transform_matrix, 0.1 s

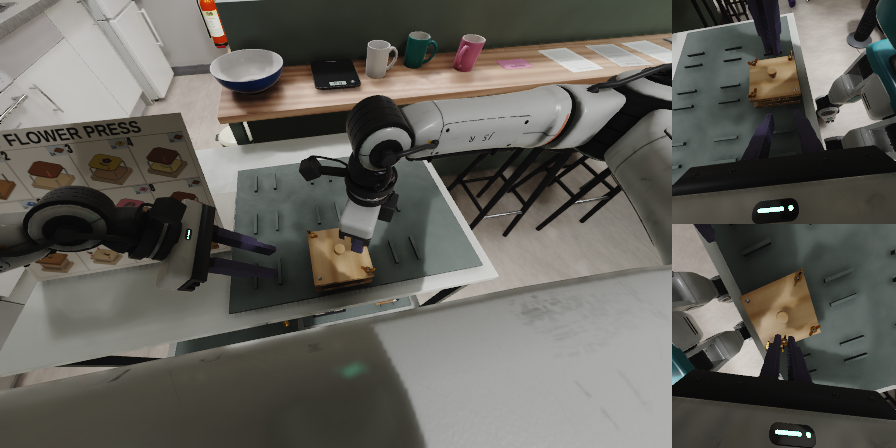R 344 -99 114, 0 -1 -100, 87 -50 1, 12. L 334 86 119, 0 -65 -76, -100 -1 0, 38. Base. Head -10 57. Camera 138 -13 528, 53 -10 -84, -18 -98 0
right matrix: 0.496 0.868 0.004 0.344 0.868 -0.496 -0.008 -0.099 -0.005 0.007 -1.000 0.114; gripper: 0.012
left matrix: 0.010 -1.000 0.004 0.334 -0.763 -0.010 -0.646 0.086 0.646 0.004 -0.763 0.119; gripper: 0.038
base: 0.000 0.000 0.000
head: -0.183 1.002

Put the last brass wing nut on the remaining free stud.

right matrix: 0.450 0.893 -0.003 0.317 0.893 -0.450 0.003 -0.056 0.001 -0.004 -1.000 0.114; gripper: 0.008
left matrix: 0.010 -1.000 0.004 0.334 -0.763 -0.010 -0.647 0.086 0.647 0.003 -0.763 0.119
head: -0.181 1.000
